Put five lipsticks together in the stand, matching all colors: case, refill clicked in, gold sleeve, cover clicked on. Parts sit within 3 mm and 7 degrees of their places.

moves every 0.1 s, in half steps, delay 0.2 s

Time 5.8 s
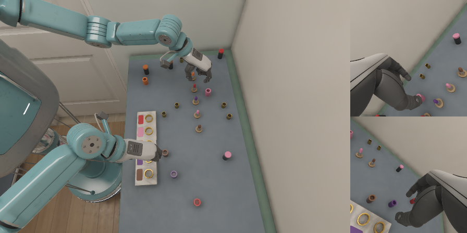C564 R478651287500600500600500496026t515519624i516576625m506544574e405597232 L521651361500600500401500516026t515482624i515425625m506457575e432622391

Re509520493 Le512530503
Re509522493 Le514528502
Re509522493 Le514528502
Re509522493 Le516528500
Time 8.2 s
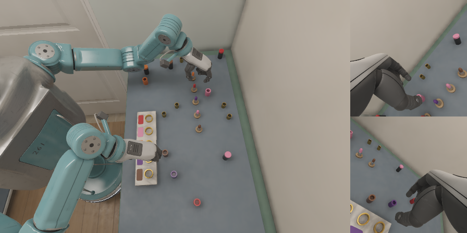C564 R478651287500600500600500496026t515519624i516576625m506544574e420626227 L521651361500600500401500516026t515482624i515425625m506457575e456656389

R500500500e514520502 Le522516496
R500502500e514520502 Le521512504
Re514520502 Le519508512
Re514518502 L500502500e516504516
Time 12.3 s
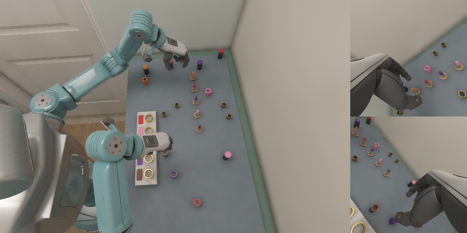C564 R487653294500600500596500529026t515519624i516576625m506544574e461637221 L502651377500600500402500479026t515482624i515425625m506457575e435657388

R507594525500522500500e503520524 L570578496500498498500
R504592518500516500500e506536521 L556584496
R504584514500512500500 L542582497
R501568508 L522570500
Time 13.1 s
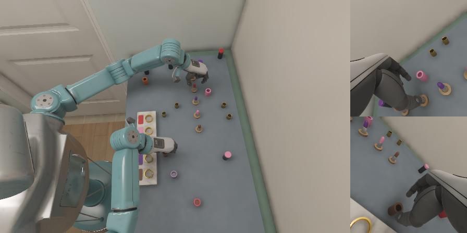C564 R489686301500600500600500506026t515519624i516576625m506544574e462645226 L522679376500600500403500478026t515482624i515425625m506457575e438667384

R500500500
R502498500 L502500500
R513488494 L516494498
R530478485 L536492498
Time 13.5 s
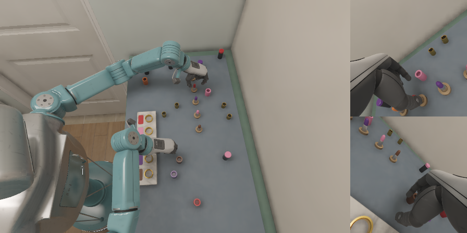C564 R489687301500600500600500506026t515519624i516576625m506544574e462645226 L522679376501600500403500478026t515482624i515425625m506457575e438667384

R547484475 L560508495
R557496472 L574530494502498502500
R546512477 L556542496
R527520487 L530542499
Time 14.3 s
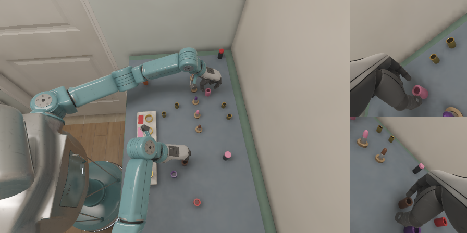C564 R501687295500600500600500506026t515519624i516576625m506544574e463646221 L538687375499600500403499477026t515482624i515425625m506457575e447664373

R502498498
R508490495502502500500
R515484492
R527488487
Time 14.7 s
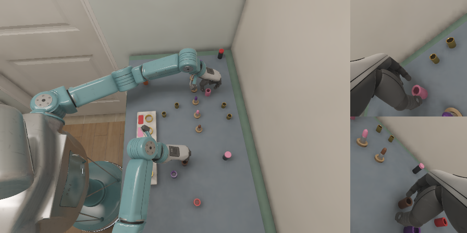C564 R502686295500600500600500506026t515519624i516576625m506544574e463646221 L538687375500600500403500477026t515482624i515425625m506457575e446664373

R532496484
R527508487
R513516492
R504512498
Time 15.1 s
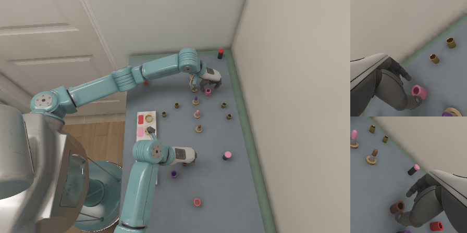C564 R507684292500600501600500505026t515519624i516576625m506544574e463645220 L538687375500600500403500477026t515482624i515425625m506457575e446664373

hold
hold
R500508502
R500518502
R500524502
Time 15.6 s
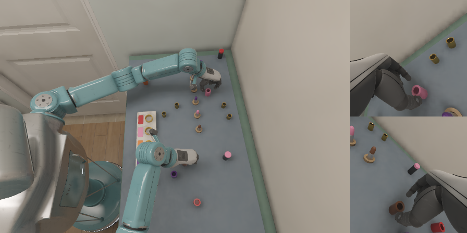C564 R508686291500600501600500505026t515519624i516576625m506544574e463646219 L538687375500600500403500477026t515482624i515425625m506457575e446664373

R500522500
R500518500
R500514500
hold
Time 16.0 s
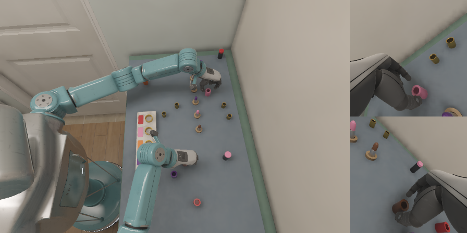C564 R508691292500600500600500506026t515519624i516576625m506544574e464648219 L538687375500600500403500477026t515482624i515425625m506457575e446664373

hold
hold
R500502498t500505500i500496500
hold
hold
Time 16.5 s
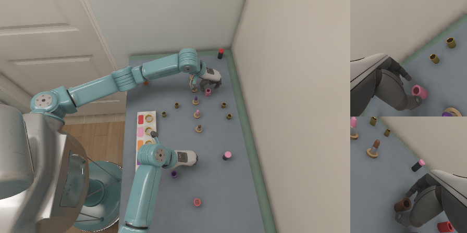C564 R508692292500600501600500506026t515519624i516576625m506544574e464649219 L538687375500600500403500477026t515482624i515425625m506457575e446664373

Rt500503500i500496500
Rt500503500
Ri500497500
Rt499503500i499497500
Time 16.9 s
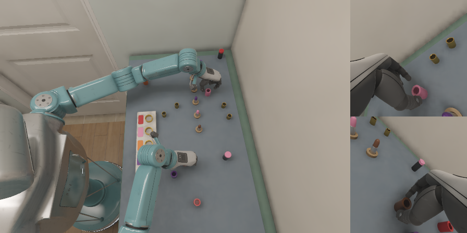C564 R508693291500600501600500506019t515524624i516572625m506544574e464649219 L538687375500600500403500477026t515482624i515425625m506457575e446664373

Rt499503500i499497500
Rt500503500i500497500
R498496500t500503500i500496500
R492476497t500503500i500496500
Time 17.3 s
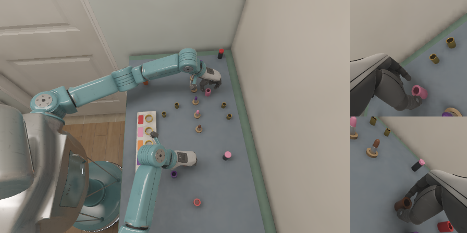C564 R508693291500600501600500506015t515527624i515568625m506544574e464649219 L538687375500600500403500477026t515482624i515425625m506457575e446664373

R481452494t500503500i500496500
R452440485t500501500i500498500
R425442476t501507498i501493498m500500498
R406460468498500500500t501513496i502487496m500500497e496478464
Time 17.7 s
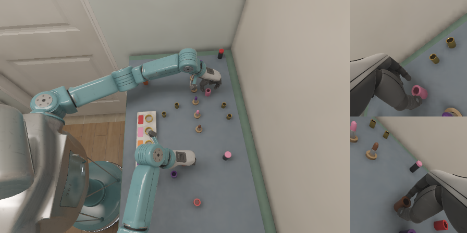C564 R505686291500600501600500505011t515529624i515565626m506544574e463645216 L538687375500600500403500477026t515482624i515425625m506457575e446664373

R398476465t501515495i502486495m500500497
R398494467t501515496i502485496m500500497e492472467
R408508470m500500497e489462473
R435522479i502486496m500500497e490468483 L500498500
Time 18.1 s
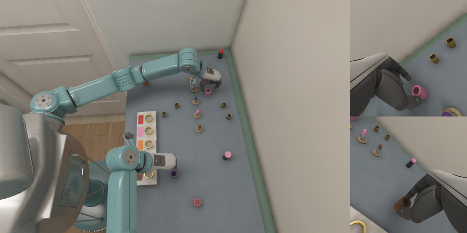C564 R488679285501600500600499506009t515530624i515564625m506544572e462641211 L538687375500600500403500477026t515482624i515425625m506457575e446664373

R462530488m500500497e495486492
R483524496
Rm500500497
hold
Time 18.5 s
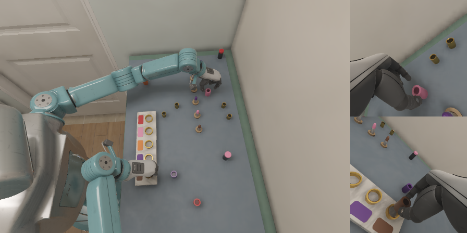C564 R474682280501600500600499506009t515530624i515563625m506544568e461636206 L538686375500600500403500477026t515482624i515425625m506457575e446664373

Rm500500497
L500502500
R500500498502500500500 L498508502
R498500496504500498500m500501498 L498514502
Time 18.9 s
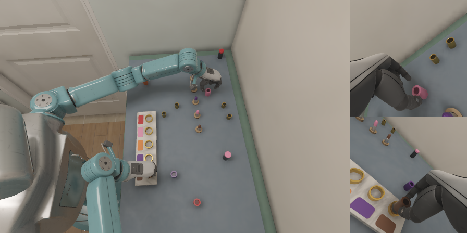C564 R473683280500600500600500506009t515530624i515563625m506544565e461636207 L538686375500600500403500477026t515482624i515425625m506457575e446664373

R498502496 L500520502
R500506498 L500522500
R502508500 L500520500
R500510500 L500512500
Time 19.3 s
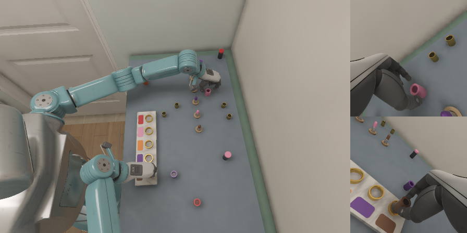C564 R473684280501600502600499506009t515530624i515563625m507545563e461636205 L537689375500600500403500477026t515482624i515425625m506457575e446666373

R500510500 L500506500
R500510500
hold
hold
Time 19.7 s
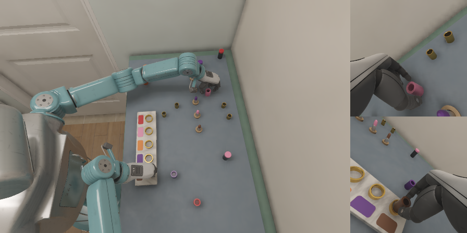C564 R473685280501600502600499506009t515530624i515563625m507545563e461637205 L537692375500600500403500477026t515482624i515425625m506457575e445667374

hold
hold
R500506500 L500502498t500495500i500505500
R500510500t502511497i502490497
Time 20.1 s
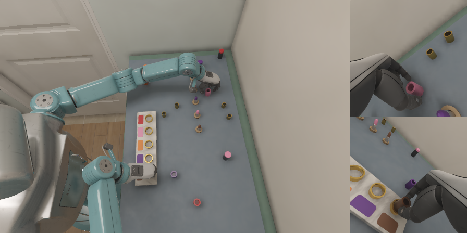C564 R473686280501600502600499506009t515530624i515563625m507545563e461638205 L537692375500600500403500477026t515482624i515425625m506457575e445667374

R500510500t501504499i501496499 Lt500495500
R500506500t500499500i500501500 Lt500496500i500505500
Rt500499500 Lt500496500i500505500
R500502500t500499500i500502500 L502502500i500505500
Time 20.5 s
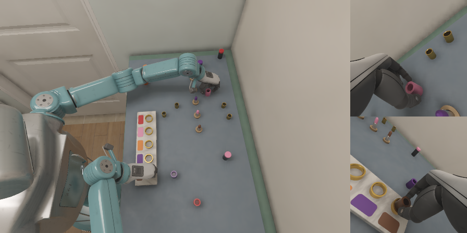C564 R473688280501600502600499506010t515530624i516563625m507545563e461638205 L537692375500600500403500477019t515477624i515429625m506457575e445668374

R500484500t500498500i500502500 Lt500496500i500505500
R504466500t500495500i500506500m500500502 Lt500496500i500505500
R522462500t500491500i500510500m500499506 Lt500496500i500505500
R544470501i500508500m500498507 L500496500t500498499i500503499
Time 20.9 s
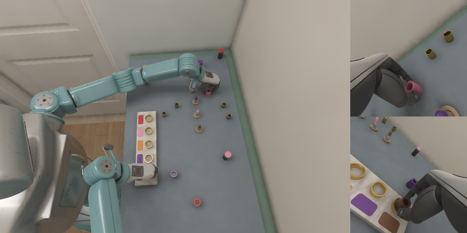C564 R473686280501600502600499506014t515527624i515566625m507545563e461637205 L538693375500600500403500477012t515473624i516435626m506457575e446668373

R570482500m500499507 L500476500t501492498i501508497m500500498
R585494501498498500500m500500506 L496452496t501486496i502513495m500500497
R584508499 L478436484500502500500t501484495i502514495
R572518500498500500500 L458434468500504500500i502514496m500500497
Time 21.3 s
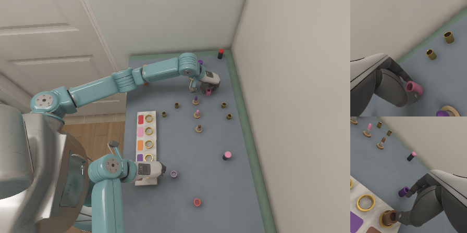C564 R482680280501600501600499506025t515519624i515575625m506543570e460636204 L537691375500600500403500477011t515472624i515437625m506456574e446667373

R548528501m500500501 L439446456500504500500t501485496m500500497e478504535
R524530501 L426464446500506500500m500500497
R508520501 L417480439500506502500m500500497
L415486437498506502500
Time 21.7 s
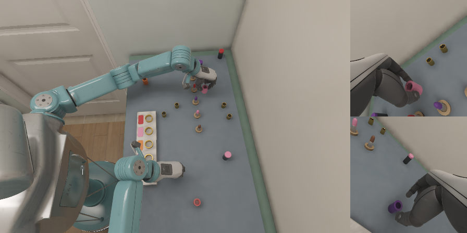C564 R497684280500600500600500506026t515519624i515575625m506544573e461639205 L530678369501600500402501479009t515471624i515437625m506456571e444665377

L415492437498506502500m500500497
L417496437498506502500e478508523
L417500437500506502500m500500497e473488531
L415504437500508502500e472474535
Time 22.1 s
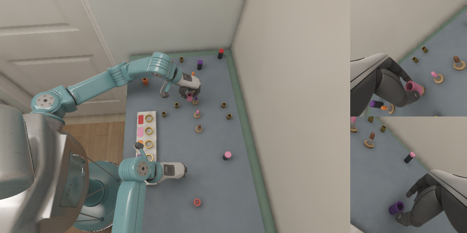C564 R498686280500600500600500506026t515519624i515575625m506543574e462641205 L512674356501600500401501483009t515471624i515437625m507456568e438670383

L415508437498508502500m500500497e473466533
L415512437498506502500e479462527
L417514437498506502500e484458520
L417518437498506502500e491464511
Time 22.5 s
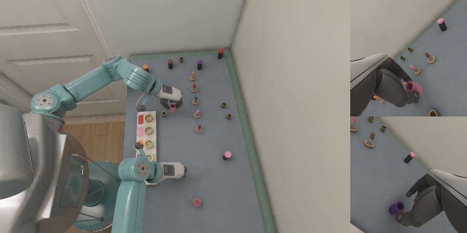C564 R498686280500600500600500506026t515519624i515575625m506543574e462641205 L494675343501600501401501488009t515471624i515437625m507456564e433665390

L423520444498506502500e496470504
L434524451498506502500e502482498
L456528467
L476528481
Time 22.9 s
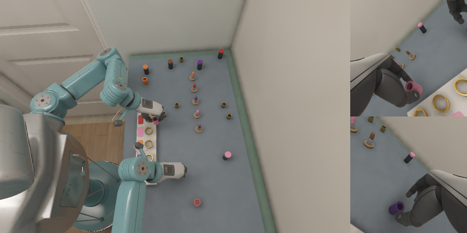C564 R498686280500600500600500506026t515519624i515575625m506543574e462641205 L477678330501600501400501492009t515471624i515437625m507456563e431658393

L489518493
L498506498500502502500
hold
hold
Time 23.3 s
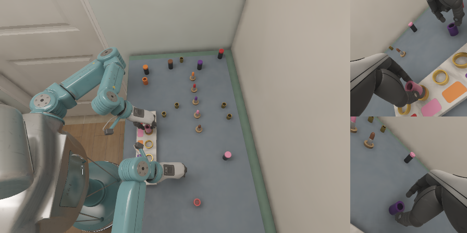C564 R498686280500600500600500506026t515519624i515575625m506543574e462641205 L470683325500600500400500494009t515471624i515437625m507456563e431658392

R498508500 L498504500
R498516500 L496506500
R498522500 L498508500
R500522500 L500510500
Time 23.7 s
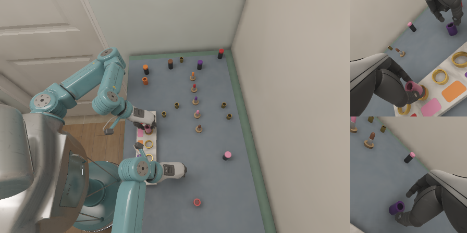C564 R497687280500600500600500506026t515519624i515575625m506543574e462641205 L470684325500600500400500495009t515471624i515437625m507456563e431659392

R500518500 L500510500
R500512500 L500510500
R500506500
hold
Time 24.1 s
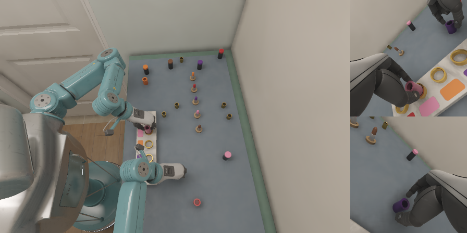C564 R497691280500600500600500506026t515519624i515575625m506543574e462643205 L470686325500600500400500494009t515471624i515437625m507456563e431660392

hold
R500502500t500503500i500498500 L500506500
Rt500505500i500495500 L500510500t500489497i502511496m500499500
L500510500t500496499i501504499
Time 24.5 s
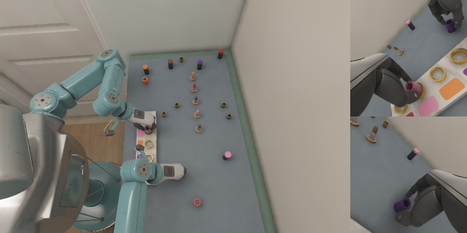C564 R497692280500600500600500506026t515519624i515575625m506543574e462644205 L470686325500600500400500494009t515471624i515437625m507456563e431660392

Rt500504500i500495500 L500506500t500501500i500499500m500501500
Rt500504500i500495500 Lt500501500i500499500m500501500
Rt500504500i500495500 L500498500t500502500i499498500
Rt500504500i500495500 L498480502t500502500i500498500
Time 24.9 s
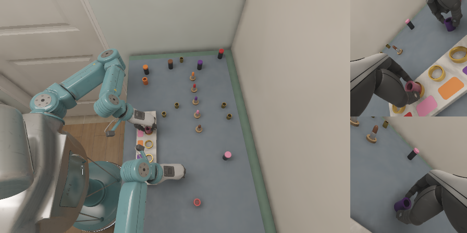C564 R497692280500600500600500506018t515524624i515570625m507543574e462644205 L470688325500600500400500494011t515473624i515436625m507456563e430661393

Rt500504500i500495500 L499462506t500506500i500494500m500500502
Rt500504500i500495500 L495462531500502500500t500508500i500490500m500500506
R498498502t500500499i500499500 L493470561500504500500i500492500m500500508
R492480505500498500500t500505498i500494498 L488480590500506500500
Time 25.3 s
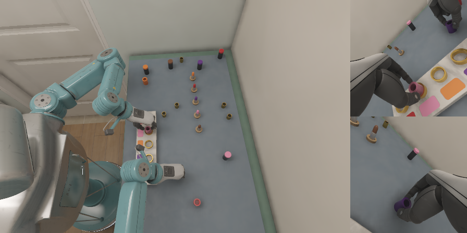C564 R497692280500600500600500506012t515527624i515565626m507543574e462644205 L470684326500600500400500495015t515475624i515433625m507456563e430659393

R483462510500496500500t501511497i502489496m500500497 L485488604500508500500m499500505
R462452522500492500500t501516496i502485495 L484494608500508500500m499500504
R440454537500488500500m500500497 L484496610500508500500
R426460544500486502500m500500497 L486498610500508500500
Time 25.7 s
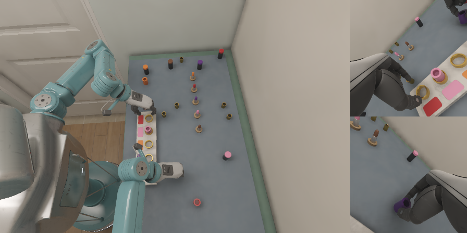C564 R496688281500600500600500507010t515528624i515562625m507543573e462642206 L468679343500600500400500499025t515481624i515425625m507457571e413658404

R423472547500486502500m500500497 L486502610500508500500
R428486544500486500500m500500497 L486506610500508500500
R438500537500488500500m500500497 L484508608500508500500e411480498
R460514525500492502500 L485514602502506500500e431486494
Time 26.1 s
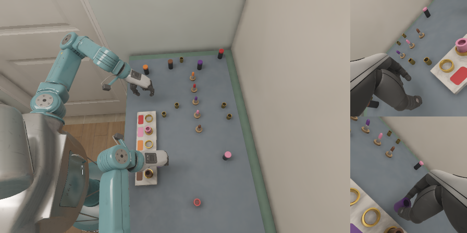C564 R479680291500600500598500518009t515529624i515562625m507544569e461635214 L464679369500600500400500506026t515482624i515425625m506457574e380652411

R481524512m500500497 L488520590502506500500e447492494
R492518505 L493526563
L496528535500502500500
R500502500m500501498 L498522514500502500500
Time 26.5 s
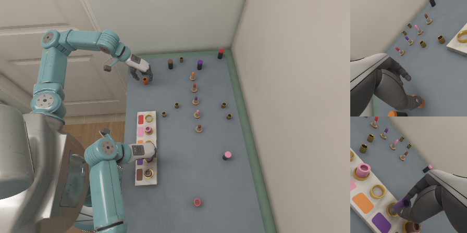C564 R472682295500600500597500523009t515529624i515562625m507544566e461636217 L462682388500600500401500510026t515482624i515425625m506457574e370651410

hold
hold
hold
R500502500 L500506498
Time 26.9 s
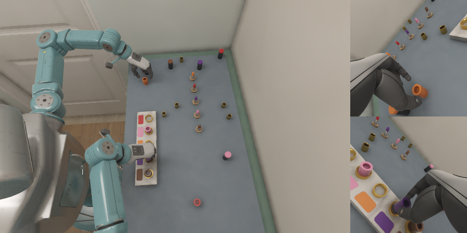C564 R472683295500600500597500523009t515529624i515562625m507545563e461636217 L461686393500600500401500511026t515482624i515425625m506457574e367650409

R502504500 L502516498t500498500i500503500
R502508500 L502522498
R500510500 L500522500t501492499i501508499m500500498
R498510500 L500518500t500500501i500501500m501500500
R500510500 L500512500t500495499i500506499m500500499
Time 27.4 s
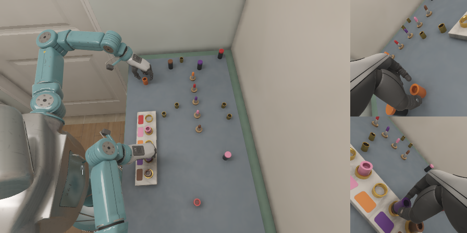C564 R472684295500600500597500523009t515529624i515562625m507545563e461637217 L461689392500600500401500511024t515480624i515426625m506457574e367650409

Lt499501501i499498501m500500501
hold
Li500498500
Lt500501500
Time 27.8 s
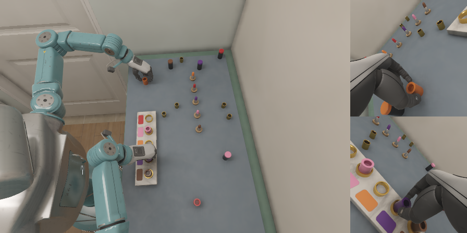C564 R472686295499600500597500523009t515529624i515562625m507545563e462638217 L461692392500600500401500511017t515476624i515431625m506457573e367650409

R500500500 Lt500496500i500505500
R500506500 L500502502t501493500
R500510500t501511497i502490497 L500504502t500494500
R500510500t500504499i500496499 Lt500494500i500506500
Rt500499500i500501500 Lt500495500i500507500
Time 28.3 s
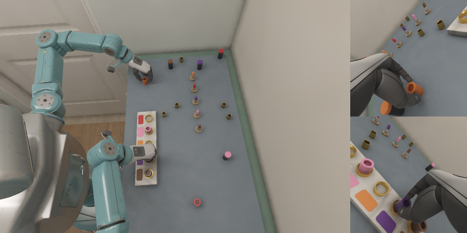C564 R472686295500600500597500523009t515529624i515562625m507545563e462638217 L461692393500600500401500511016t515475625i515431626m506457574e367650409

Ri500501500 Lt500498500i500507500
R500498500t500498500i500502500 L500496500t500496498i500505498
R500482500t500498500i500502500 L501478490t501489496i502510496m500500498
R506466495t500494500i500506500m500500502 L503458473t502483494i503514494m500500497
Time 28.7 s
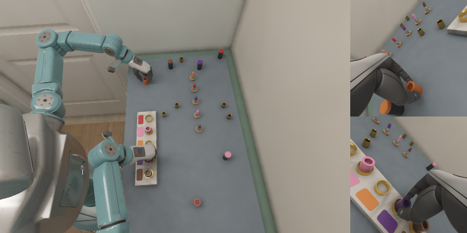C564 R472687295500600500597500523012t515528624i515564625m507545563e462639217 L461692393500600500401500511010t515472625i515436626m506457574e367650409

R522464479500506498500t500491500i500510500m500499505 L508448443t502483495
R542474463500514500500m500498507 L511450416i502514495m500500497
R563482447500520500500m499499507 L513460402m500500497
R574488437500524500500m499500506 L513470398m500500497
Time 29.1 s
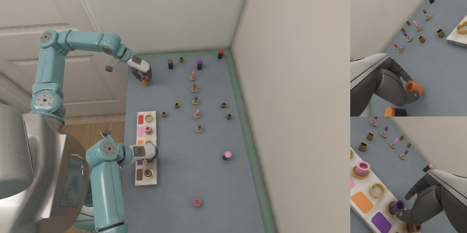C564 R474682294500600500598500521020t515523624i515570625m507544565e461636216 L462685387500600500401500511008t515470624i516437625m506457571e370650410

R577492433500524500500 L514476394m500500497
R577496433500524500500 L514480394
R579500433500526498500m500500501 L514484392m500500497
R579504433500526498500 L514488392e618504471
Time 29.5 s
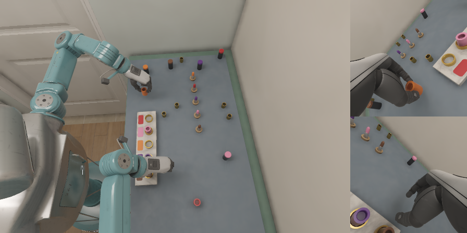C564 R488679281500600500600500505026t515518624i515575625m506543573e461636206 L464678365500600500401500511008t515470624i516437625m506457568e387654411

R577506433500524500500 L514492392i502514496m500500497e618498459
R575510435500524500500 L512494392
R570514440500522498500 L512500392
R561520447498520498500 L514508394m500499499
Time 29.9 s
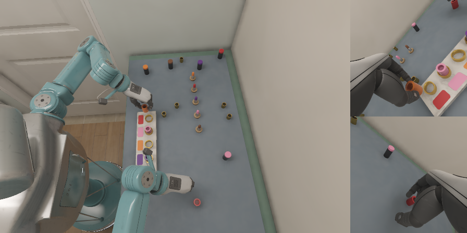C564 R505680267500600500599500487027t515518624i515575625m506543574e460638199 L467675342500600500401500511008t515470624i516437625m506457565e412656404

R542526463500514500500 L513516398
R522528481500508500500 L510524408e569490432
R507518493 L507530437e538486460
L505534469e514498482
